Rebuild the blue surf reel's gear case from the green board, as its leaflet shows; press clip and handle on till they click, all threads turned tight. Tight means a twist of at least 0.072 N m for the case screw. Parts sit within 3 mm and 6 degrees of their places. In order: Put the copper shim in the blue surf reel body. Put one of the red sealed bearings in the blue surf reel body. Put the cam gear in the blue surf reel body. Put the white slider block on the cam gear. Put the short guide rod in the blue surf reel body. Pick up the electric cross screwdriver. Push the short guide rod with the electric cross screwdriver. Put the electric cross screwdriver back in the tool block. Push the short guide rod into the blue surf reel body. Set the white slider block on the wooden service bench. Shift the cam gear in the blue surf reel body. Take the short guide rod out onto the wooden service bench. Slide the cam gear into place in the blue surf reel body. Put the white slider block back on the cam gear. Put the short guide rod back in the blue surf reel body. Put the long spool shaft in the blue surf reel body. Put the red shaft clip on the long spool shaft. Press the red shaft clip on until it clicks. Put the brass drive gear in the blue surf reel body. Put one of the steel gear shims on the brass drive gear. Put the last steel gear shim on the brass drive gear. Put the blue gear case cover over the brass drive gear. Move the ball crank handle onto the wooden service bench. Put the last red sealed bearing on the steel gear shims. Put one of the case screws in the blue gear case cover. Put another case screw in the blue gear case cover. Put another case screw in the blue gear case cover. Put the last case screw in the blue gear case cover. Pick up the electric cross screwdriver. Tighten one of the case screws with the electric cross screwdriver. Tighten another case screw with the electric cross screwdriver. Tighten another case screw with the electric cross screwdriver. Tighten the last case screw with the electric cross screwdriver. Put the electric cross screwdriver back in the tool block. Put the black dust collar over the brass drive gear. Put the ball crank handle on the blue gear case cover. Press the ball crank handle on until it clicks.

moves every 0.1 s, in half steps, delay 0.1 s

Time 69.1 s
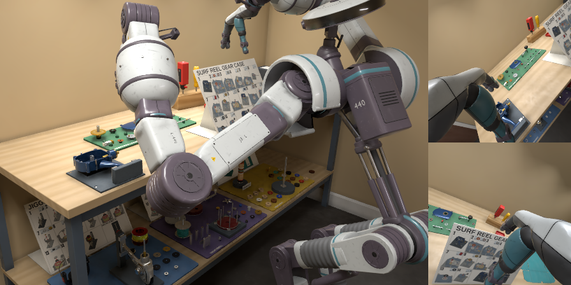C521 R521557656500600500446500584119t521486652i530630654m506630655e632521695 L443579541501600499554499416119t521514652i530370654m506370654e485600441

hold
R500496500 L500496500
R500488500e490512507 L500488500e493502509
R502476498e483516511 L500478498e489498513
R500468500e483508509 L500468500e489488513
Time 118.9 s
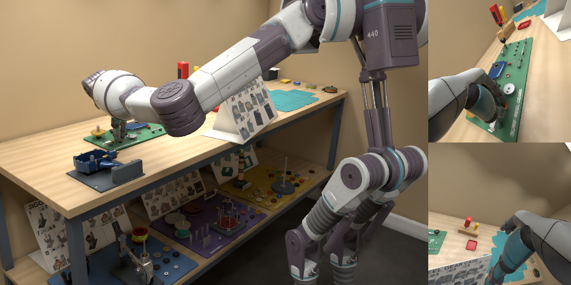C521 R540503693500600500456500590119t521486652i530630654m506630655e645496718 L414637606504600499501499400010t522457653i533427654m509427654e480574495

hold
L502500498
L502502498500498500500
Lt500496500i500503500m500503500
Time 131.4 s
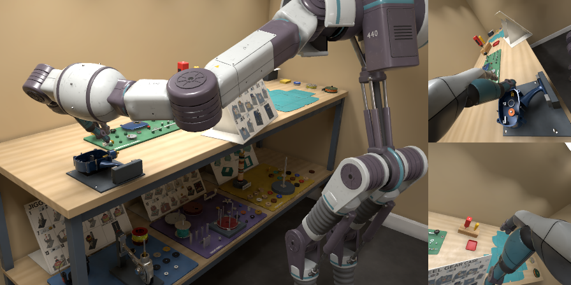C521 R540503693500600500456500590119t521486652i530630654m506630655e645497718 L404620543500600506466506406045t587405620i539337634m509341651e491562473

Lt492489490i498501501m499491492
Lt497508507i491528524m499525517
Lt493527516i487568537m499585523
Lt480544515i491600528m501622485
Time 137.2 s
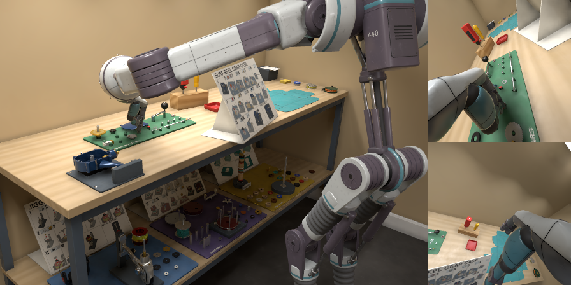C521 R540503693500600500456500590119t521486652i530630654m506630655e645497718 L428638632499600500467500406000t530446600i526441653m508445593e463555511

L500504500i499499500
L502502500
L506502501
L511504504
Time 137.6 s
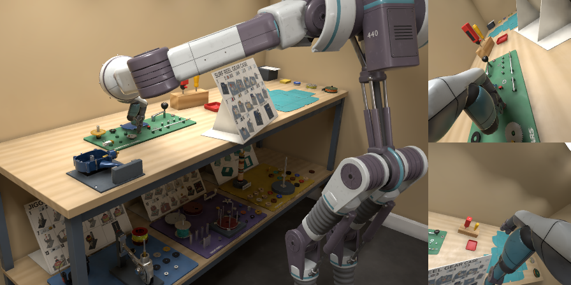C521 R540503693500600500456500590119t521486652i530630654m506630655e645497718 L428638632499600500467500406000t530446600i526441653m508445593e463555511

L515504503i499498501
L513504502
L511506502
hold
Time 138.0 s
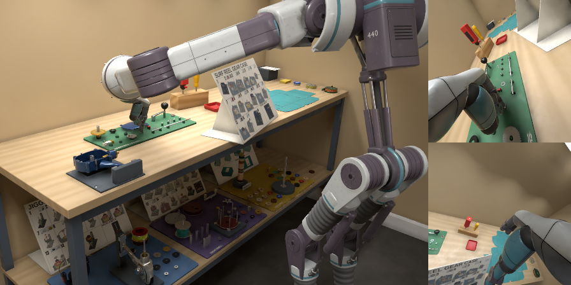C521 R540503693500600500456500590119t521486652i530630654m506630655e645496718 L430638633499600500467500406000t530446600i526441653m508445593e463555511

hold
hold
L502500500
L502492500i499496501
L500472500
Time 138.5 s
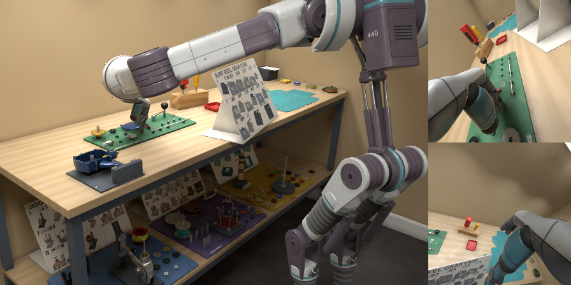C521 R540503693500600500456500590119t521486652i530630654m506630655e645497718 L431638633499600500467500406000t530446600i526441653m508445593e462555511

L500456500i500499500
L500452500i500503499
L500460500i501504499
L500478500
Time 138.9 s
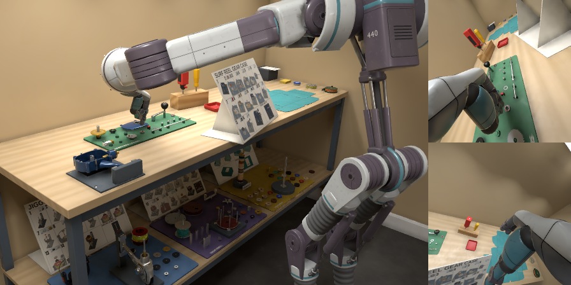C521 R540503693500600500456500590119t521486652i530630654m506630655e645496718 L431630633499600500467500406000t530446600i526439654m508445593e461549509

Li500501500
L500502500i500501500
Li499500500
Li500499500
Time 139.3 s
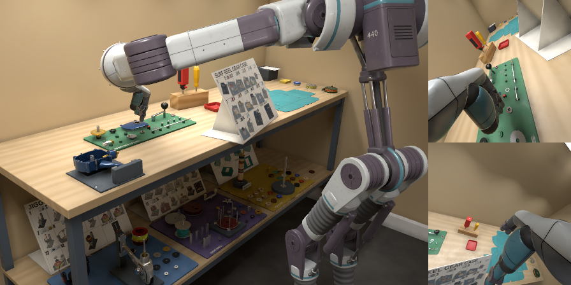C521 R540503693500600500456500590119t521486652i530630654m506630655e645497718 L431627633499600500467500406000t530446600i526441653m508445593e461546509

L500500500t500499506i499489503
Lt497510535i496467505
Lt494539553i496451504
Lt493562544i497442497
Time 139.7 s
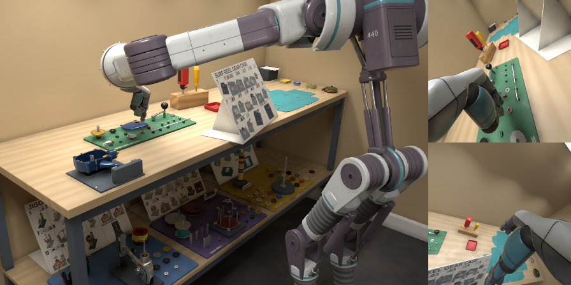C521 R540503693500600500456500590119t521486652i530630654m506630655e645496718 L431627633499600500467500406000t529448620i524423658m508445593e461547509

Lt495558520
Lt498530502
Lt499513498i500487497
Lt499506498
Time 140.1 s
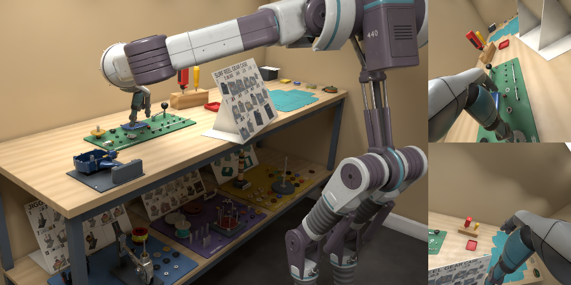C521 R540503693500600500456500590119t521486652i530630654m506630655e645496718 L431627633499600500467500406076t522508653i522379655m508445593e461547509

hold
hold
Lt500501500
hold
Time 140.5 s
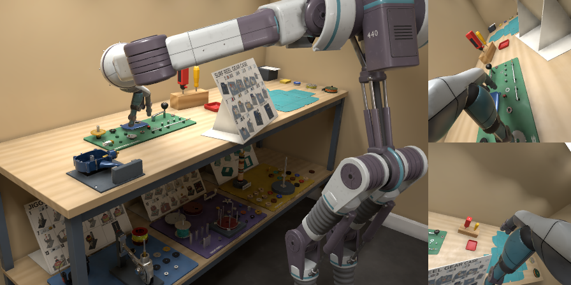C521 R540503693500600500456500590119t521486652i530630654m506630655e645496718 L431627633499600500467500406086t521514652i522371653m508445593e461547509

L500500500500502500500t500492502i499510502
L498498500502512500500t500488501i499513502
L496498499502522498500t500488501i500515502
L492500500500528498500t500490500i500512500
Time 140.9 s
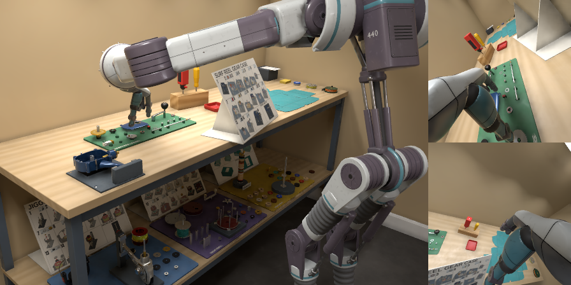C521 R540503693500600500456500590119t521486652i530630654m506630655e645496718 L431627633500600501461501408071t522505653i521381654m508445593e461548510

L490506502500532498500t500491500i500511500
L493510503500534498500t500490500i500511497
L495518507500536498500t500490499i501511491
L498528511500534498500t500490495i502510486
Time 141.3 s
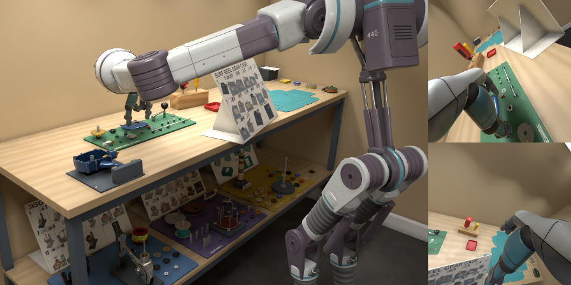C521 R540503693500600500456500590119t521486652i530630654m506630655e645496718 L429628633501600502440502420052t522493653i521396653m508445593e461558516

L502534512500530498500t502489487i503509484
L508528511500522500500t502489482i502509489
L509518506500514500500i502509495
L506508501498506500500t500493492i501510499
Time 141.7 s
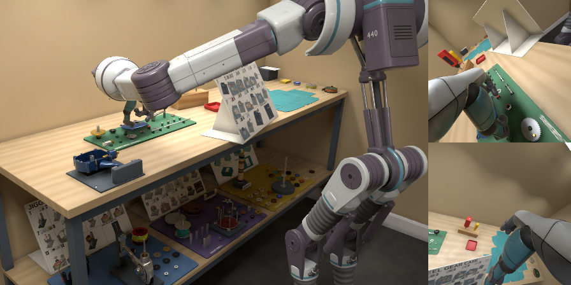C521 R540503693500600500456500590119t521486652i530630654m506630655e645496718 L430634636503600502425504433031t524479639i525410636m508445593e462567526

L502504500498502500500t500492497i501505500
Lt500490499i500505500
Lt500492499
Lt500497500i500502500
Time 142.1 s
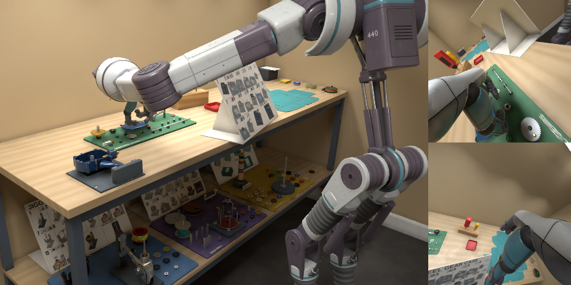C521 R540503693500600500456500590119t521486652i530630654m506630655e645496718 L430635636503600502424503435018t524469634i526417636m508445593e462568527

Lt500499500
Lt500499500
Lt500501499i500501499
Lt501500500i500501500
hold
Lt501497499i501503499m500500498
Lt500498500i500499500m500500499
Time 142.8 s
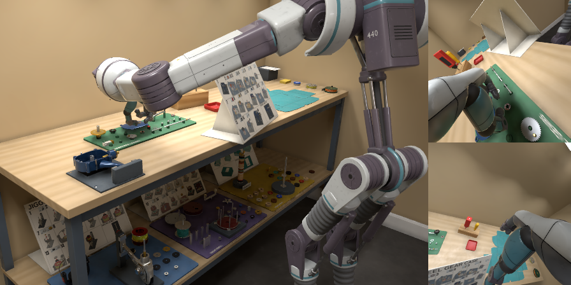C521 R540503693500600500456500590119t521486652i530630654m506630655e645497718 L430635636503600502424503435013t525466633i526420635m508445592e462568527

Li500499500
Lm500500501
hold
L502506500
L507524495
L511538492500502502500
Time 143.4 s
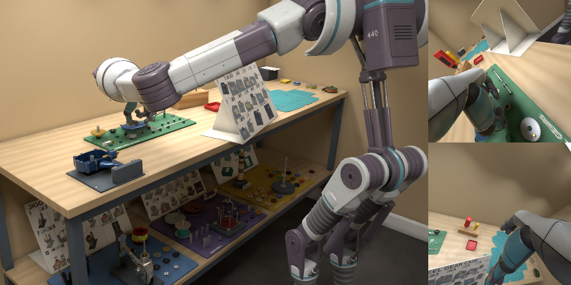C521 R540503693500600500456500590119t521486652i530630654m506630655e645496718 L431637636503600502424503435012t524465633i526419635m508445593e463569527

L507536495
L500526500
L498514500
L500506500
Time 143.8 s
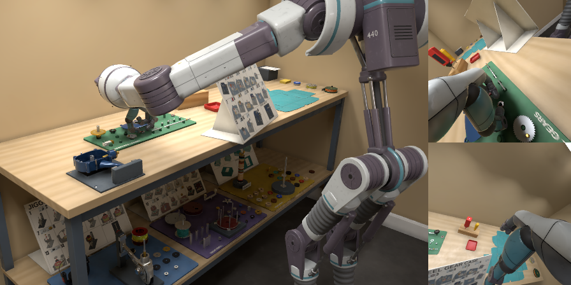C521 R540503693500600500456500590119t521486652i530630654m506630655e645496718 L432643635502600502424503435012t524465633i526419635m508445593e464571527

L500502500
Lt500498500i500502500
Lt500495500i501505500
hold
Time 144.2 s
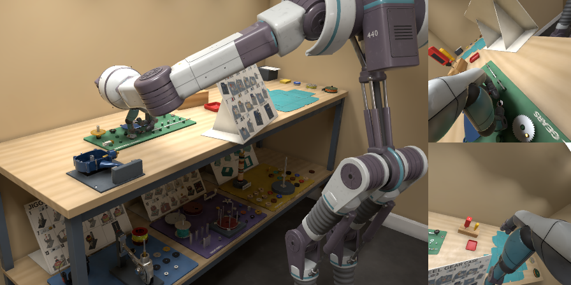C521 R540503693500600500456500590119t521486652i530630654m506630655e645496718 L432643635502600502424503435011t524464633i526419635m508445593e464571527

Li501505500
Li500505500
Lt500499500i500505500
Lt500498500i500505500
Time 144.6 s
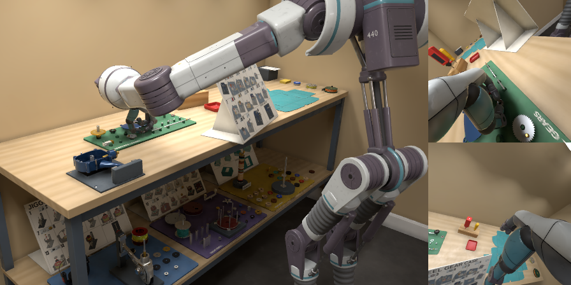C521 R540503693500600500456500590119t521486652i530630654m506630655e645497718 L432643635502600502424503435004t524460633i527426635m508445593e464571527

Lt500501499i500501499
Lt500498498i500502498m500500498
Lm500501496
L500500500t500496499i500503499
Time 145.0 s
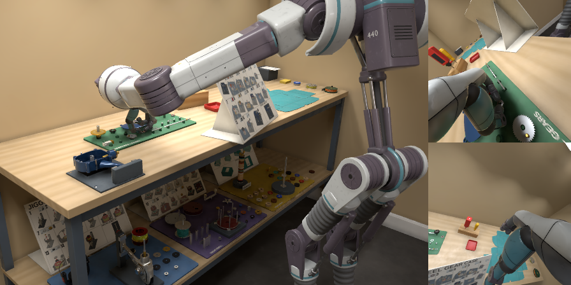C521 R540503693500600500456500590119t521486652i530630654m506630655e645497718 L432643635502600502424502435003t524460633i527428635m508445592e464571527

L500494500m500500496
L500486500t500496499i500504499m500500496
L500476500t501495498i501505498m500500496e493482493
L500470500t501494498i501506498m500500496
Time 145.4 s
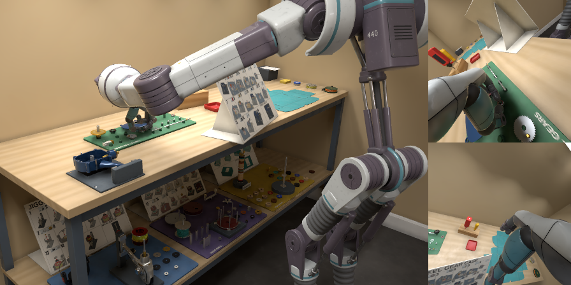C521 R540503693500600500456500590119t521486652i530630654m506630655e645497718 L432641635502600502424503435002t524460633i527428635m508446587e464571527

L500464500m500500496
L500466500
L500480500m500500496
L500494500
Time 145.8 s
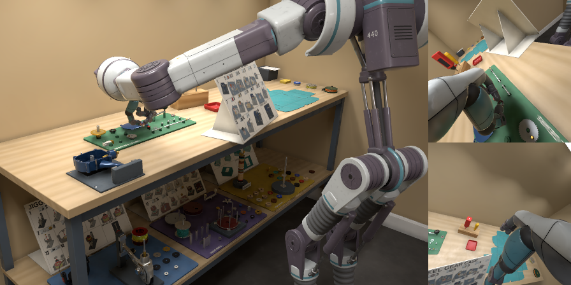C521 R540503693500600500456500590119t521486652i530630654m506630655e645497718 L432634635501600502424502435002t524459633i527428636m508446582e462566525

L500500500
Lm500498498
hold
hold
L500498500500498500500
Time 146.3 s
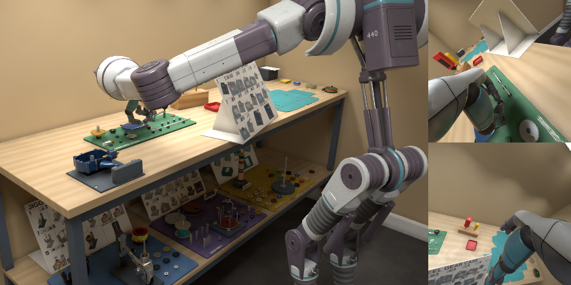C521 R540503693500600500456500590119t521486652i530630654m506630655e645497718 L432634635502600502424502435003t524459633i527428636m508444578e462566525

L498498498500494500500
L493496495500492500500
L491496494500492500500
L488496492500490500500
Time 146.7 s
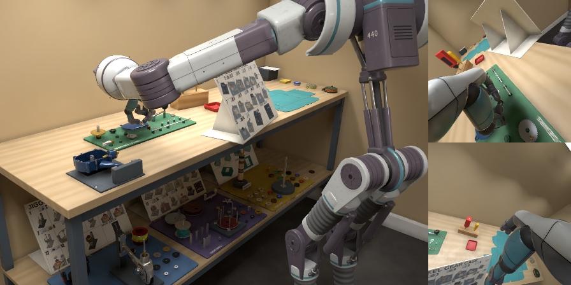C521 R540503693500600500456500590119t521486652i530630654m506630655e645497718 L431633634502600502427502432003t524459633i527428636m508444578e462565524

L486498490500490500500
L481496487500488500500
L479498486500488500500
L477498484502488500500
